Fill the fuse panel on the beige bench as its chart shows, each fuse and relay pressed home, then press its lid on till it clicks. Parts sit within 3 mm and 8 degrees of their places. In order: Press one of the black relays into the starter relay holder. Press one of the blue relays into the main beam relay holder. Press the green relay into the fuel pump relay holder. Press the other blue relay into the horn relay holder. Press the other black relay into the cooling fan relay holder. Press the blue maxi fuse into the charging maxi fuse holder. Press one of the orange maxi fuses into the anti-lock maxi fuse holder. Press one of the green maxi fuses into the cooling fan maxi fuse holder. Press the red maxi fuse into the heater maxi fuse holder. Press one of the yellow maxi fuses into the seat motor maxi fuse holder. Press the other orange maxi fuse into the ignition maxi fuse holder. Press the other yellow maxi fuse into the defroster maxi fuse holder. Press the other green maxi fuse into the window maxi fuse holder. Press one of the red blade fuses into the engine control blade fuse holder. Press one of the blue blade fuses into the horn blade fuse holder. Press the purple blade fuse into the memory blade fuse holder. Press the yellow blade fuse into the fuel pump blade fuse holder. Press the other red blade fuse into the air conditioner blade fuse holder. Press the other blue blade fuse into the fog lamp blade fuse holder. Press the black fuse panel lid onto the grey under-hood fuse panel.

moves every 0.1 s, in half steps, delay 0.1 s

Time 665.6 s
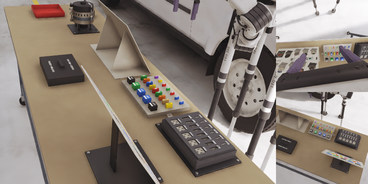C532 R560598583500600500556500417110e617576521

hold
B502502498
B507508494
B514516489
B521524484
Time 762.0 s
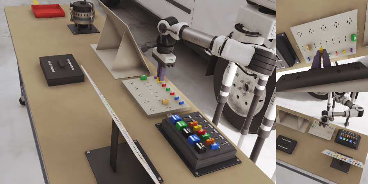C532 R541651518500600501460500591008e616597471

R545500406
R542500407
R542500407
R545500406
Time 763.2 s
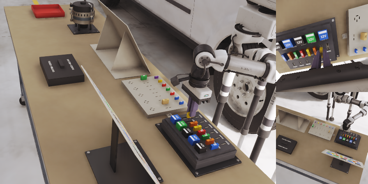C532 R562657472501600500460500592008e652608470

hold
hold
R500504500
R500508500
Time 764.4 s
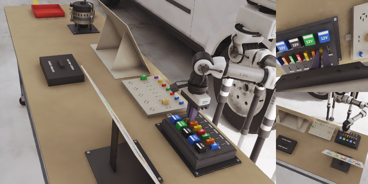C532 R562662472500600500459500591008e653612470

hold
R500508500
R500502500500500500510
R500500500500500500506
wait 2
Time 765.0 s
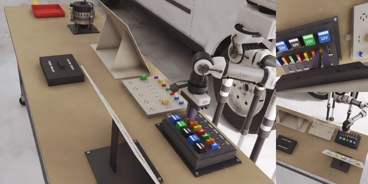C532 R562662472500600500459500591010e653612470

hold
hold
hold
hold
R498478504
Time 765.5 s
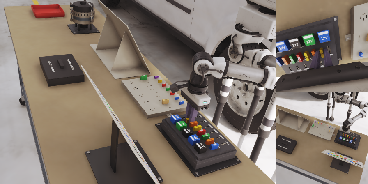C532 R562662472500600500459500591014e653612470

R493460512
R479468543
R465488576500500500504
R456498592
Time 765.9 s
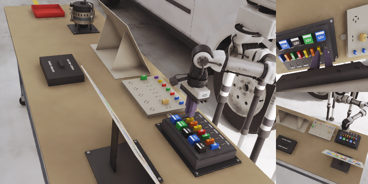C532 R558657481500600500459500591014e648608469

R456500597
R455500598
R453500597
R455500598e416490501
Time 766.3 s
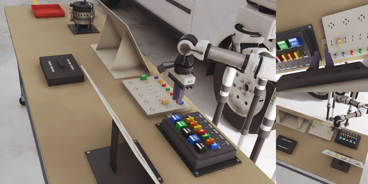C532 R549657500500600499459501591018e632604468

R455500598
R454500596
R454500596
R455500598
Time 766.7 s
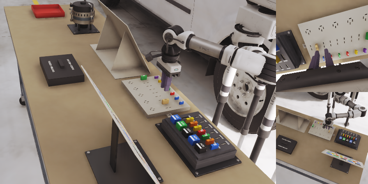C532 R538656524500600499459501591018e612600471

R455500598
R454500596
R454502596
R458512593e408504547
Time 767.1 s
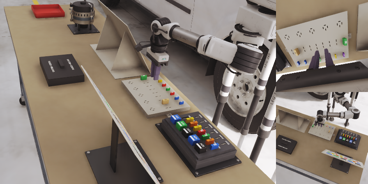C532 R529657542500600500459500591018e591597479

R463522584
R474532559
R486534531
R494522511
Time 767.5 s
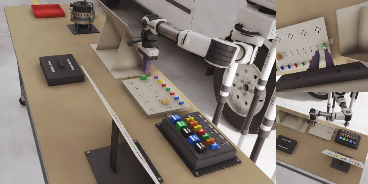C532 R523662558500600500459501591018e578599486

hold
R500500500
hold
R500502500
R500514500
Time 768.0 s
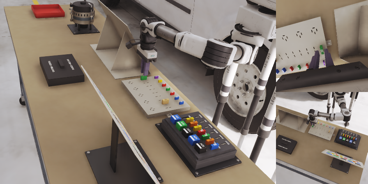C532 R522664559500600500459500591018e577600486

R500524500
R500524500
R500518500
R500510500
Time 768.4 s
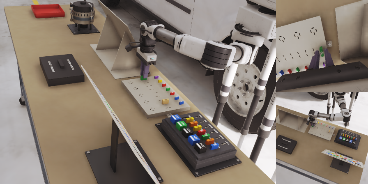C532 R522669559500600500459500591018e577602486

hold
hold
R500500500500500500482
hold
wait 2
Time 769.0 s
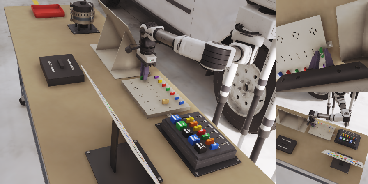C532 R522669559500600500459500591014e577602486

hold
hold
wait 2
R500476500
R502452496
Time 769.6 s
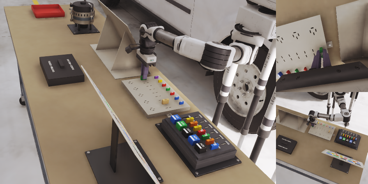C532 R522667559500600500459500591008e577601486

R508432480
R519426460
R531442433
R540464415
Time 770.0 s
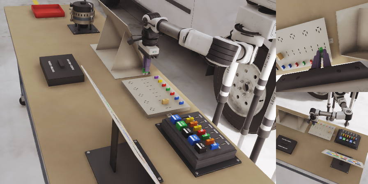C532 R525654553499600500459500591008e587595482

R545484406
R547496403e594520454
R545500402
R545500402
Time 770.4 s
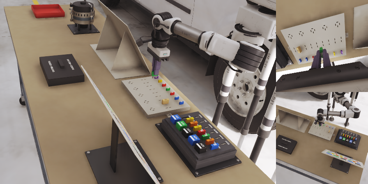C532 R536651529500600500459500591008e607598472

R545500402
R547500403
R547500403
R545500402
